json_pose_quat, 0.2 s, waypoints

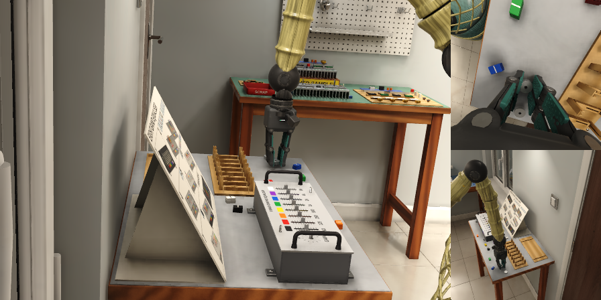R 218 -673 21, 0 0 -100, 65 -76 0, 20. Camera 1751 52 517, -83 -48 -28, -52 85 7
{"arm": {"position": [0.218, -0.673, 0.021], "rotation": [0.001, 0.938, 0.346, 0.002], "gripper": 0.020}}

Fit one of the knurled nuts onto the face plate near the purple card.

{"arm": {"position": [0.298, -0.611, 0.055], "rotation": [0.002, 0.866, 0.500, 0.004], "gripper": 0.000}}
